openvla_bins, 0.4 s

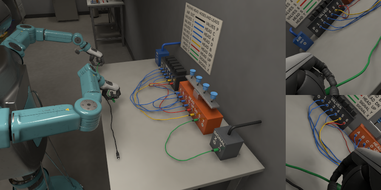R -161 27 1058, -1 80 60, 95 -19 26, 0, tips 17 38 105, 19 52 108, 6 44 63. L -306 -197 1359, 0 80 60, -99 8 -11, 0, tips 17 -38 105, 20 -53 108, 6 -45 63. Base. Camera 716, 0 -80 -60

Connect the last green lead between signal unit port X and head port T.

128 128 128 128 128 128 0 128 128 128 128 128 128 128 128 128 128 128 128 128 128 128 0 128 128 128 128 128 128 128 128 128 159 126 121
